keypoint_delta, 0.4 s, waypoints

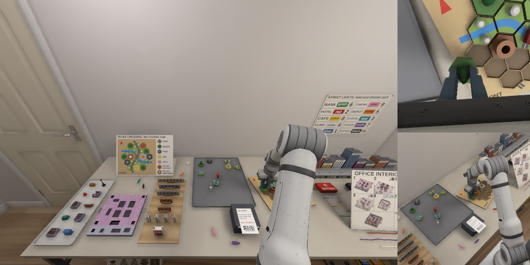R 404 694 545, -1 100 0, 99 0 -13, 18. Base. Camera 770, 0 50 87, 100 0 0

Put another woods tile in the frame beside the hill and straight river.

R530503505517501499481500503 B500500500
